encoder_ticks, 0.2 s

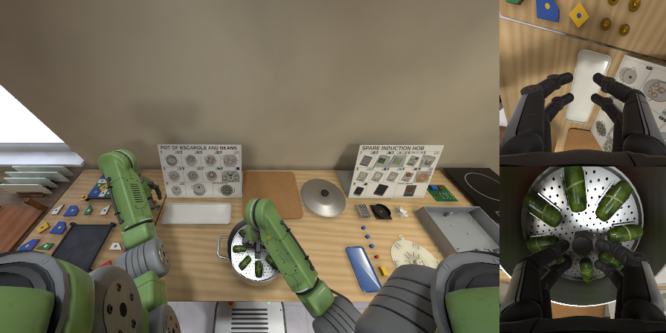R joints -35 -44 70 84 124 142 73, 315 -31 131, -1 0 -100, 7 100 0, 38, tips 18 -27 146, 18 27 146, -18 27 146, -18 -27 147. L joints 29 -11 72 53 119 149 -79, 453 407 190, 0 0 -100, 98 21 0, 29, tips 19 22 146, 18 -23 146, -18 -22 146, -18 22 146. Torso joints 844. Base. Head 0 49. Camera 110 1 827, 65 0 -76, 0 -100 0
1649,1547,2843,3003,3463,3669,2881,38,18,-27,146,18,27,146,-18,27,146,-18,-27,147,2382,1917,2870,2647,3401,3747,1153,29,19,22,146,18,-23,146,-18,-22,146,-18,22,146,844,0,0,2048,2049,2609

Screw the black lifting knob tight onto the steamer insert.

1629,1526,2886,2965,3487,3632,2626,39,18,-27,146,18,27,146,-18,26,146,-18,-27,147,2382,1917,2871,2647,3401,3747,1153,29,19,22,146,18,-22,146,-18,-22,146,-18,21,146,844,0,0,2048,2047,2609
